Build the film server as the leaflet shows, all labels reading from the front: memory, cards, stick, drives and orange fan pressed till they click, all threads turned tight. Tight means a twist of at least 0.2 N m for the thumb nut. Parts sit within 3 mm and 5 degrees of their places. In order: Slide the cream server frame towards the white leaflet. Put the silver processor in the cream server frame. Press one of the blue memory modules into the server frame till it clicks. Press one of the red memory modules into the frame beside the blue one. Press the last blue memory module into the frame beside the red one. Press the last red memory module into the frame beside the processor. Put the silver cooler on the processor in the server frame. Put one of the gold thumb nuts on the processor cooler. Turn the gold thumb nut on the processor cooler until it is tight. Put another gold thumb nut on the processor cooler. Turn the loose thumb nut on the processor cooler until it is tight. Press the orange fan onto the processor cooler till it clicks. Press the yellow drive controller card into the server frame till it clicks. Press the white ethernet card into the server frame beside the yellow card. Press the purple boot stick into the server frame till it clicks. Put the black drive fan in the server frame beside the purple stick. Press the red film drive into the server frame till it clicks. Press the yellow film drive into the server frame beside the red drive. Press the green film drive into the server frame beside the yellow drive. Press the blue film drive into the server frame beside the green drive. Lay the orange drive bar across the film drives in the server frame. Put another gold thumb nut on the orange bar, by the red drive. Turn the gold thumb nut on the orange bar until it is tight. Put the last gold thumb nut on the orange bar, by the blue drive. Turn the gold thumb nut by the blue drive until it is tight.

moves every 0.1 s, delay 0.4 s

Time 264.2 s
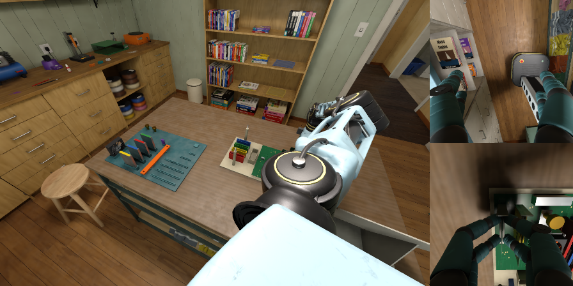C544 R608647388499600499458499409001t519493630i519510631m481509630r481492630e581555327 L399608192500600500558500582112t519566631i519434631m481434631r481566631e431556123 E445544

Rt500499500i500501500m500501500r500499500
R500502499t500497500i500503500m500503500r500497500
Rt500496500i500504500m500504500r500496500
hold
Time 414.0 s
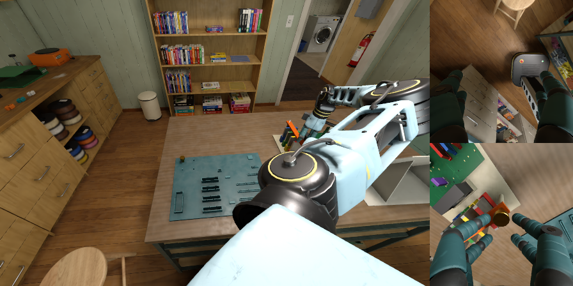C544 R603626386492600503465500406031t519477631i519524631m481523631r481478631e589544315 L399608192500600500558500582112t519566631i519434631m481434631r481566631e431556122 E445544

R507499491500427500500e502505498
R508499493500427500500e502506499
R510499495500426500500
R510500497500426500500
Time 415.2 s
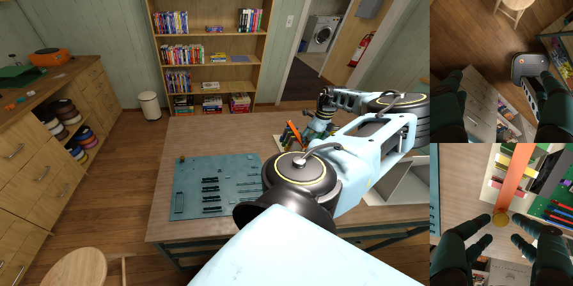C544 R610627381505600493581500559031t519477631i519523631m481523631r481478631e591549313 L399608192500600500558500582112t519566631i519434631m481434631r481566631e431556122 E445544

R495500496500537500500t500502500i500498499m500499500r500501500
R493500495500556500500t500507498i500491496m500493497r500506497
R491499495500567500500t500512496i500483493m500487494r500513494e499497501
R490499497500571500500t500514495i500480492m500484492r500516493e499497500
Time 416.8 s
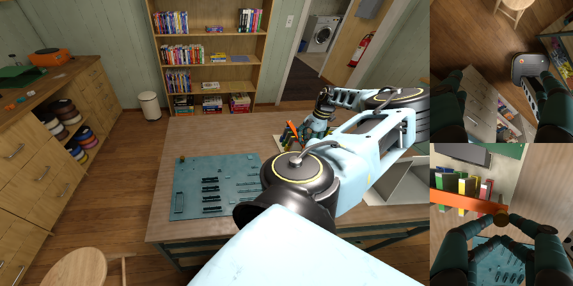C544 R603627384492600499511500401019t518482630i519517631m481505627r481493627e589545315 L399608192500600500558500582112t519566631i519434631m481434631r481566631e431556122 E445544

R509499506500572500500
R510499504500573499500
R511499502500573499500e493490505
R511499499500572499500e494491505
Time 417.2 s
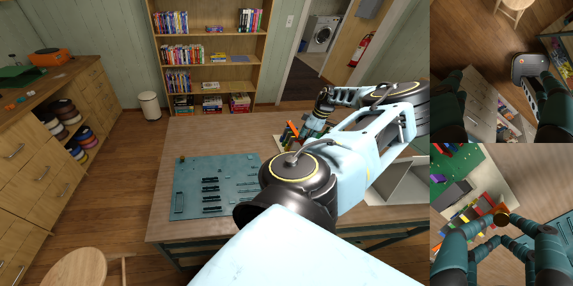C544 R604627387493600505433499426019t518482630i519518631m481505627r481493627e588543317 L399608192500600500558500582112t519566631i519434631m481434631r481566631e431556122 E445544

R511498497501572500500
R510498495500572500500
R509499493500573500500
R507499493500562500500t500506498i500490496m500496498r500504498
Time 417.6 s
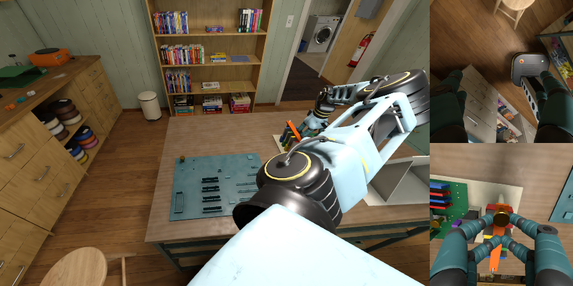C544 R607627389500600508400500501019t518483630i519518631m481505627r481493627e586539319 L399608192500600500558500582112t519566631i519434631m481434631r481566631e431556122 E445544

R504498495500542499500t500501500i500501500m500501500r500501500
R502498497500522499500t500498500i500502500m500502500r500498500
R501499498500509500500t500496500i500504500m500504500r500496500
Rt500496500i500504500m500504500r500495500
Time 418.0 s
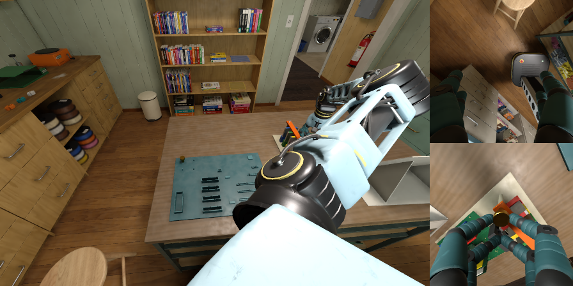C544 R611627387506600506433500575019t518482630i519518631m481505627r481493627e583536321 L399608192500600500558500582112t519566631i519434631m481434631r481566631e431556122 E445544

Rt500497500i500503500
Rt500499500i500501500m500510502r500492502
Rm500511503r500491503
R499499500500496500500t500501500i500499500
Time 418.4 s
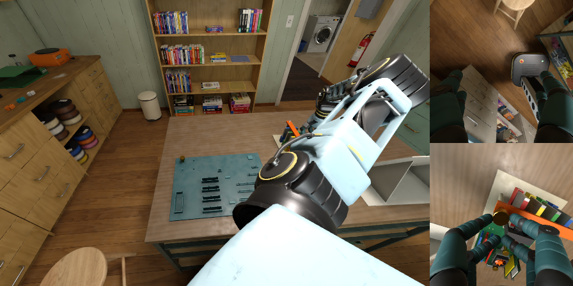C544 R611627386508600504456500590026t518479631i519521631m481508627r481490627e582535322 L399608192500600500558500582112t519566631i519434631m481434631r481566631e431556122 E445544

R497499502500477500500r500495502
R495499504500456500500m500503501e508507494
R493498504500439500500e510507490
R492498504500432500500e510509491
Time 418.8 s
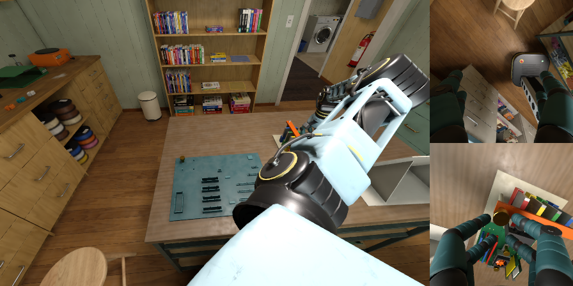C544 R611627386507600504457500590030t518477631i519523631m481518630r481482630e582535322 L399608192500600500558500582112t519566631i519434631m481434631r481566631e431556122 E445544

R491498503500429500500r500499500e509509490
R490498501500429500500m500501500e508509492
R490498499500429500500e508510492
R490498498500429500500e507510492
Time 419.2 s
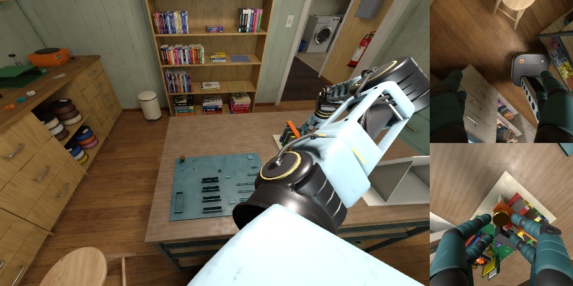C544 R610626388505600507419500558028t518478631i519522631m481521631r481479631e584537319 L399608192500600500558500582112t519566631i519434631m481434631r481566631e431556122 E445544

R491498496500429500500
R492498494500428500500
R493498492500428500500
R494498491500429500500
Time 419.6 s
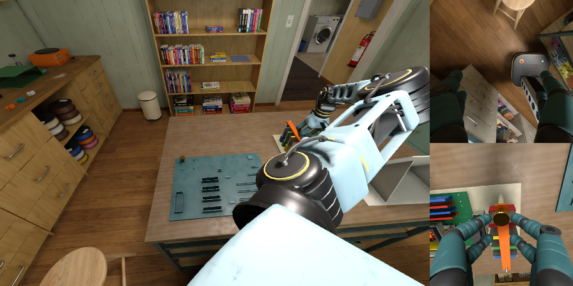C544 R606626388498600508402500480028t518478631i519522631m481522631r481478631e587541317 L399608192500600500558500582112t519566631i519434631m481434631r481566631e431556122 E445544

R496498490501429500500e505508495
R498498490500433500500t500504500i500495500m500495500r500505500e504508495
R500499492500451500500
R500499495t500504500i500495500r500505500
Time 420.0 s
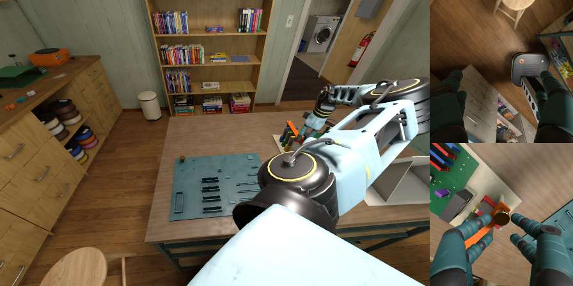C544 R604626387493600504449500414028t518478631i519522631m481522631r481478631e589543316 L399608192500600500558500582112t519566631i519434631m481434631r481566631e431556122 E445544

Rt500504500i500500499m500495500r500505500
Rt500499500i500501500m500495500r500505500
Rr500505500
Rm500495500r500505500
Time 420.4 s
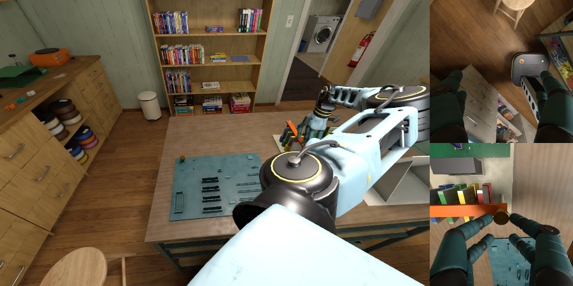C544 R603625384492600499515500401022t518481631i519519631m481518631r481482631e590545314 L399608192500600500558500582112t519566631i519434631m481434631r481566631e431556122 E445544

Rm500495500r500505500
Rm500495500r500505500
Rm500495500r500505500
Rm500495500r500505500
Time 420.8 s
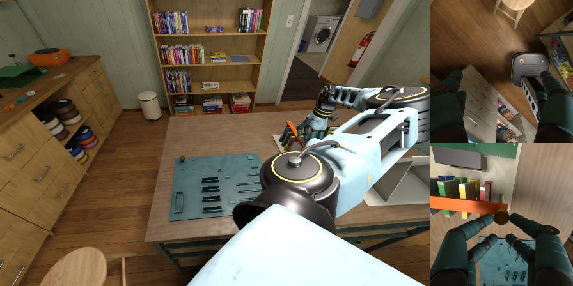C544 R603625383492600498520500402024t518480631i519520631m481513631r481487631e590545314 L399608192500600500558500582112t519566631i519434631m481434631r481566631e431556122 E445544

Ri500498500m500499500r500501500
Rt500516494i500475489m500478487r500522487
Rt500504500i500495500m500497500r500503500
Rt500504499i500492497m500491496r500509496
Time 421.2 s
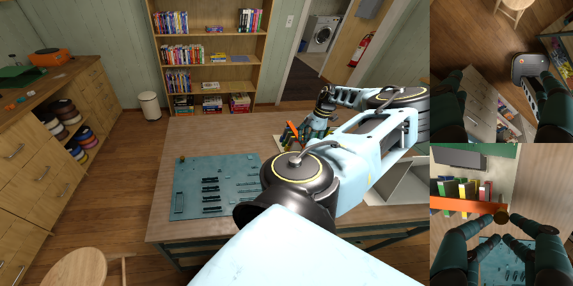C544 R603625383492600498519500402024t518480631i519520631m481508631r481493631e590545314 L399608192500600500558500582112t519566631i519434631m481434631r481566631e431556122 E445544

Rt500502500i500494498m500492497r500508497
Rt500504499i500492498m500490496r500510496
Ri500493498
hold
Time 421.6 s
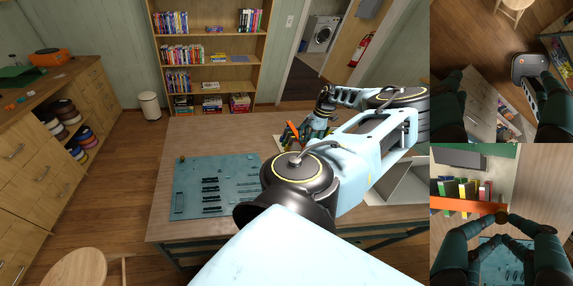C544 R603625384492600498519500402017t518483630i519516631m481507631r481494631e590545314 L399608192500600500558500582112t519566631i519434631m481434631r481566631e431557123 E445544

hold
R500501501500507501500
R500501502500515501500
R500501503500522500500
R500501503500524500500
R500501504500525500500
R500501504500525500500
